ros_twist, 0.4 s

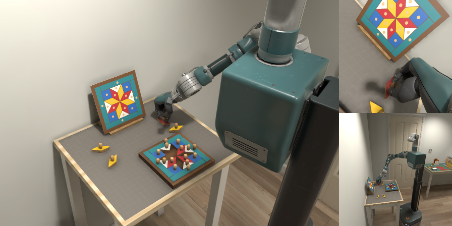R 517 -242 32, 0 -1 -100, 100 1 0, 3, tips 15 32 125, 16 57 125, 7 43 73, -10 40 65, -21 39 59. Camera -163 673 923, 46 -65 -61, -80 -60 3

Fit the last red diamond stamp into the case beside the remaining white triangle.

twist: {linear: {x: -0.002, y: 0.002, z: 0.080}, angular: {x: 0.00, y: 0.00, z: 0.00}}
gripper: {position: 0.001}
thumb: {thumb_x: 0.000, thumb_y: 0.009, thumb_z: 0.000}
index: {index_x: 0.000, index_y: -0.003, index_z: 0.000}
middle: {middle_x: 0.000, middle_y: 0.000, middle_z: -0.011}
ring: {ring_x: 0.000, ring_y: -0.002, ring_z: -0.009}
little: {little_x: 0.002, little_y: 0.001, little_z: -0.011}
